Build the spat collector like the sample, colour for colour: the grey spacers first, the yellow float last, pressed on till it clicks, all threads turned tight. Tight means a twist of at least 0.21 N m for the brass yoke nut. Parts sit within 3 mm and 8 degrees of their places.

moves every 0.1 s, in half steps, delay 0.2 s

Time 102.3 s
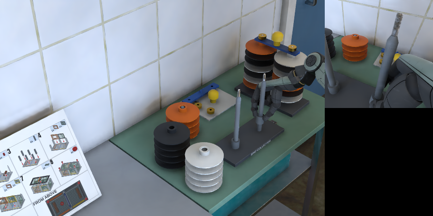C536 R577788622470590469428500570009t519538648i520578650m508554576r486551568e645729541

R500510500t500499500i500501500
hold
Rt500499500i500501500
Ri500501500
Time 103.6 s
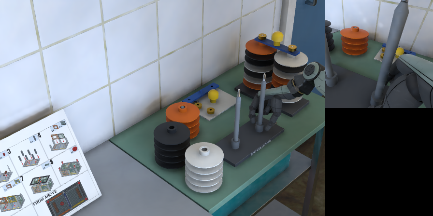C536 R577792622471591470428500570024t520526648i519587650m508553585r486548578e645729541

R509406512496500502500m499500503
R514398518496500502500
R517398522495500504500m500500502
R520400524495498504500
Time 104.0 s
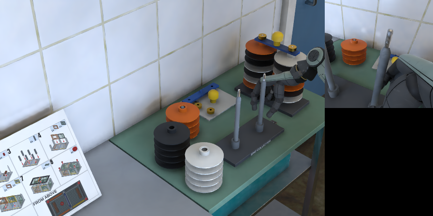C536 R579773624469590469429500570025t519526648i519587650m508553588r486548580e644729542

R520400524495498504500m500500501
R516404517
R507410507496500502500
R490424489
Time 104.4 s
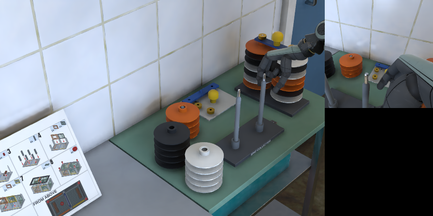C536 R583751629466588466429499570025t519526648i520587650m508552589r486548580e643729551

R472440469497498501500
R454456445497498501500
R440468430496500502500
R432480423
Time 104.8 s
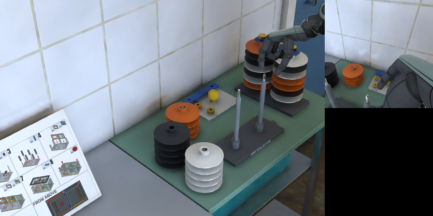C536 R579735625466587465428500570025t519526648i520587650m508552589r486548580e642729552

R432488420
R432494420
R431500422
R432506423500500500500
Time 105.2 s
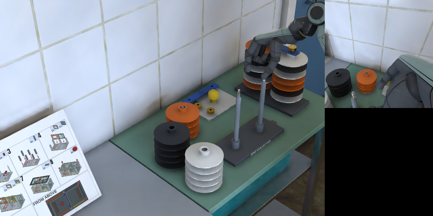C536 R564731607465587464429500570025t519526648i520587650m508552589r486548580e643729544

R433508426503500499500
R435512427
R435516429502500501500
R437524431503500499500
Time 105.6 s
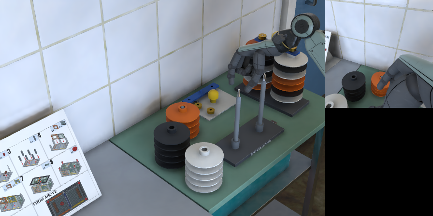C536 R549732590466587465429500570025t519526648i520587650m508552589r486548580e646729541

R437532431502500497500
R438542433502500497500
R438554436503500499500
R449568445503500499500
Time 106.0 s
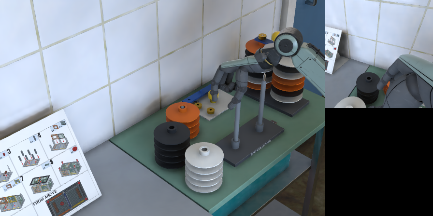C536 R535738574468589467429501570025t519526648i520587650m508552589r486548580e646729542

R461582460504500498500
R477580476
R489566491501500498500
R497544498
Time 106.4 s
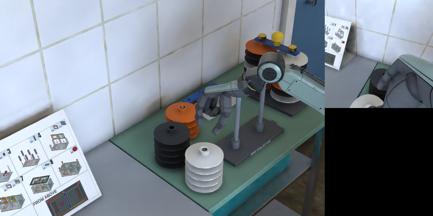C536 R525754563470590469428500570025t519525648i520587650m508552589r486548580e646729542

R500518500502500501500
R502504501
hold
hold
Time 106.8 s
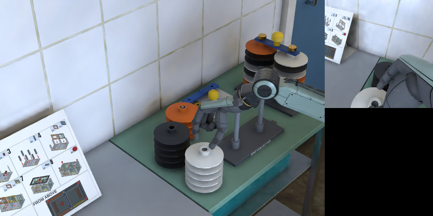C536 R524761563470591470428500570025t519525648i520587650m508552589r486548580e647729542

R499512502
R499528502
R501534503t500503500i500496500
R502532501t500504500i500495500
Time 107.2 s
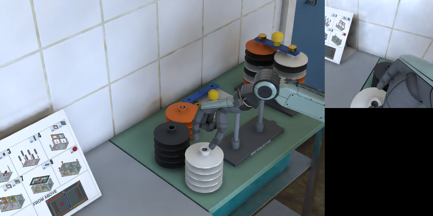C536 R524763563470591470428500570025t519525648i520587650m508552589r486548580e648729542

R500522500i500495500
R500512500t500503500i501494500
Rt500503500i501494500
R500502500t500503500i501494500
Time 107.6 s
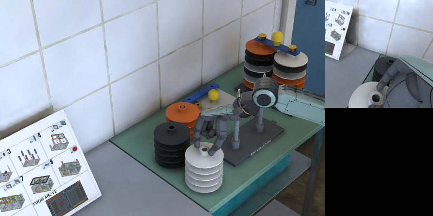C536 R524769563470591470428500570019t520529648i520583650m508552589r486548580e648729541

Rt500503500i501494500
Ri500496499
Rt500507499i500492498m500500497r500501497
R500490500t501512497i501489496m500500496r500500496
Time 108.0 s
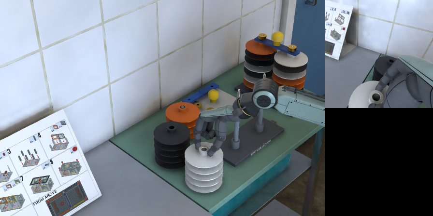C536 R524770563470591470428500570016t520530649i521578651m508552590r486548580e648729541

R502472501t501513497
R509452508t501514497i502487497m500500496r500500497
R521438520m500500496r500500497
R529430530501502498500m500500496r500500497
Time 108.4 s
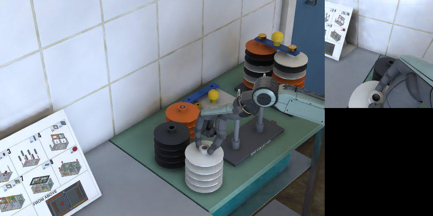C536 R524765563470591470428500570014t520532648i521577650m508553586r486548576e648729541

R533422534m500500496r500501497
R534418540501502498500m500500496r500501497
R532418543501504498500
R532420551498504499500m500500497r500501497
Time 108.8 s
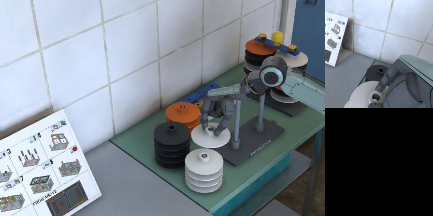C536 R531749570470591471429499571014t520532649i521576650m508553581r486549572e648729541

R534426556498504499500
R538438564m500501497r500501497
R544456570500504500500
R549478573500504500500
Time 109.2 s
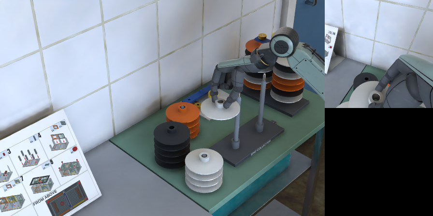C536 R539732582469591472432500573014t520532649i521576650m508553577r486550569e642729544

R555498571500504500500
R549514558500504500500
R533524537
R519520519
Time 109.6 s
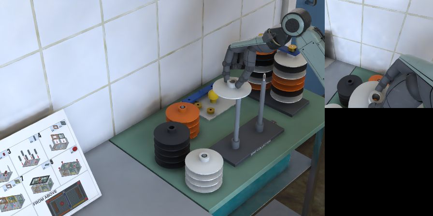C536 R550729597468590472434500575014t520532649i521577650m508554576r486551567e642729545

hold
hold
hold
R500502500
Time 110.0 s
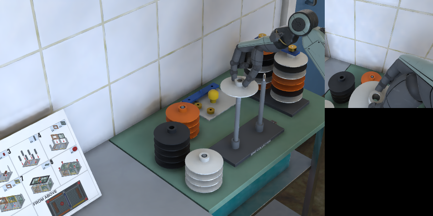C536 R553732601468591472434500575014t520532649i521576650m508554576r486551567e643729544

R502514501
R502530501
R500538500
R500542500
